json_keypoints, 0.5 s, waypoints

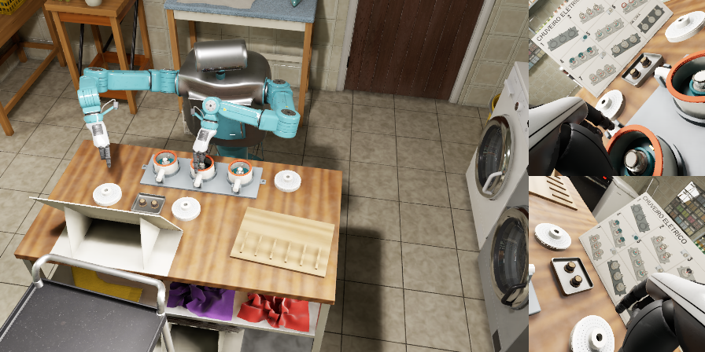R 638 -330 151, 0 0 -100, 90 44 0, 47, tips 15 5 125, 15 89 125, 6 43 75. L 529 -6 79, 0 0 -100, -99 16 0, 70, tips 15 12 123, 15 -104 124, 6 -43 69. Base. Camera 1863 406 1418, -69 -9 -72, -15 99 2
{"right": {"points": [638.0, -330.2, 271.0, 607.8, -344.7, 151.1, 667.8, -315.7, 151.0], "thumb": [15.3, 4.5, 124.7], "index": [15.4, 89.1, 125.4], "middle": [6.3, 43.3, 74.5]}, "left": {"points": [529.3, -6.2, 198.7, 484.7, 0.7, 78.7, 574.0, -13.4, 78.7], "thumb": [15.2, 11.9, 123.0], "index": [15.2, -103.7, 124.4], "middle": [6.0, -43.2, 68.5]}, "base": [0.0, 0.0, 0.000]}

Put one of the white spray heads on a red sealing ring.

{"right": {"points": [637.7, -330.2, 271.4, 608.1, -344.3, 151.2, 668.4, -315.7, 151.6], "thumb": [15.2, 4.5, 124.7], "index": [15.4, 89.7, 124.9], "middle": [6.3, 43.3, 73.8]}, "left": {"points": [529.0, -5.8, 219.2, 484.1, 0.5, 99.1, 574.3, -13.4, 99.3], "thumb": [15.2, 12.5, 123.5], "index": [15.2, -104.6, 124.7], "middle": [6.0, -43.4, 74.3]}, "base": [0.2, 0.5, 0.000]}
